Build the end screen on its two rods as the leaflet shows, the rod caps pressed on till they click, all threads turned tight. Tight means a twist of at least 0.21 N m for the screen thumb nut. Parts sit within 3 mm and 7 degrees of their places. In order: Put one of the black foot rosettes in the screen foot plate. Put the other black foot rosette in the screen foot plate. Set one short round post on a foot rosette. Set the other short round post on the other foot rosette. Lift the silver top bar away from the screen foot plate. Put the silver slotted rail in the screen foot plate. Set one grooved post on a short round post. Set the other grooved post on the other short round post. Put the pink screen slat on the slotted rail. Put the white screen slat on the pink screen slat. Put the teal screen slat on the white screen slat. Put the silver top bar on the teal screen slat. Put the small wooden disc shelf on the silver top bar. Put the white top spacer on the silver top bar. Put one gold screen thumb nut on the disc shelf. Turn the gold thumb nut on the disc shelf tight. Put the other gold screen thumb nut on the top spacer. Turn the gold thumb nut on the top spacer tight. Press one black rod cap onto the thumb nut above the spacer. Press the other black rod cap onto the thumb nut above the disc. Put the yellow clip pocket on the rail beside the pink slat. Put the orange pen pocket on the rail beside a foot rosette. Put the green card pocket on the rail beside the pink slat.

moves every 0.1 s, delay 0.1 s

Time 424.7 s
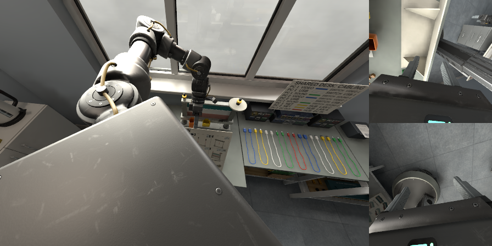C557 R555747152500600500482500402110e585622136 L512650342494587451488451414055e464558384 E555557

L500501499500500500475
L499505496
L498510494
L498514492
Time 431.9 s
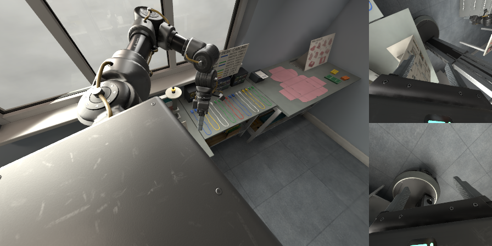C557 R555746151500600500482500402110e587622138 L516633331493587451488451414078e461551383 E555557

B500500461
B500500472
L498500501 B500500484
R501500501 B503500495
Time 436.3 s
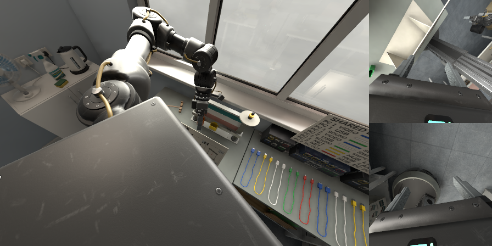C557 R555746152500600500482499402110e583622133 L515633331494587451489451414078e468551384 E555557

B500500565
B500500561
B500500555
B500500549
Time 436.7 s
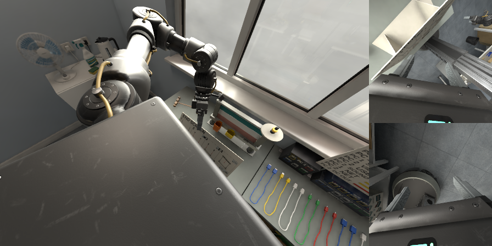C557 R555746152500600500482499402110e584622134 L515633331494587451489451414078e467551384 E555557

R500500499 B500500543
B500500537
L501500500 B500500530
B500500524
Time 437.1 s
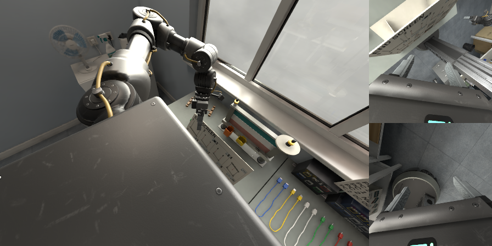C557 R555746152500600500482499402110e585622134 L515633331494587451489451414078e466551384 E555557

L501500499500501500500 B500500517
R499500499 L501499499e503497500 B500500510
Le503495499
hold
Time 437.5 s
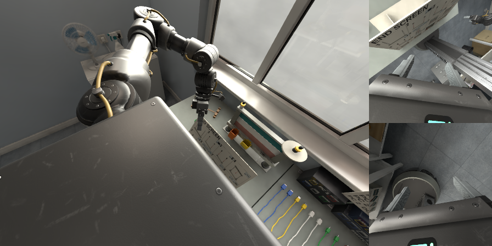C557 R555747151500600499482499402110e585622135 L515634331493587451488450414078e465552384 E555557

hold
L500500500
hold
hold
L501502506501499499500
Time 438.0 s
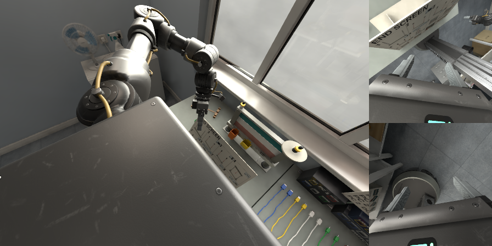C557 R555747151500600500482500402110e585622136 L515634331493587451488451414078e465551384 E555557

L502504513502497497500
L503507522504494494500
L504510530506491492500
L505511536507488491500
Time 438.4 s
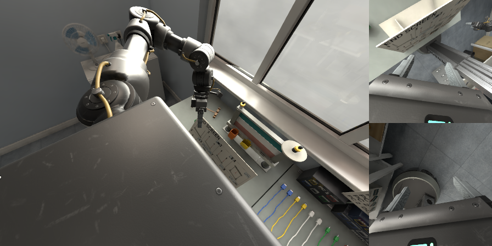C557 R555747151500600500482500402110e585622136 L516636338501589454491455411078e460551384 E555557

L505512539508487490500
L505512538509487490500
L505511536510486490500
L505510535510486491500
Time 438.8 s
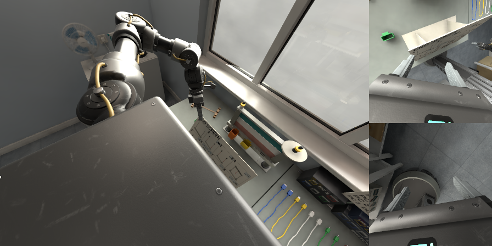C557 R555747151500600500482500402110e585622136 L519641354521592467502466406078e448554383 E555557

L504509534510486491500
L504510535510486492500
L504511534510485492500
L504514532510485493500
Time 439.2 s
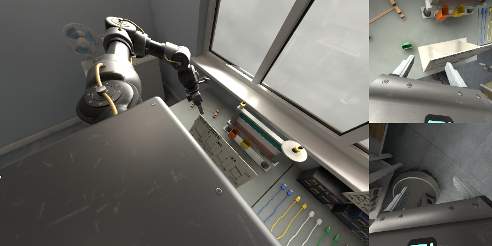C557 R555747151500600500482500402110e585622136 L521645368538592486519478404078e439557381 E555557

L503517531511485493500
L502521529511485494500
L502525525511485494500e502510500
L502530520511485494500e508514501
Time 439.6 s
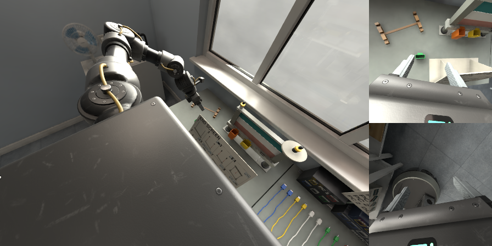C557 R555747151500600500482500402110e585622136 L522655383547587513540491409078e436562380 E555557

L501533516510485495500e512517502
L500533509508487496500
L500532505507490497500
L500537501
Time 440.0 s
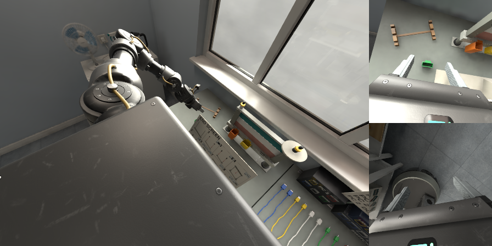C557 R555747151500600500482499402110e585622136 L522666387548582530555499417078e439567380 E555557

L500544500
L500549499
L500550499e525531496
L501544497e523528495
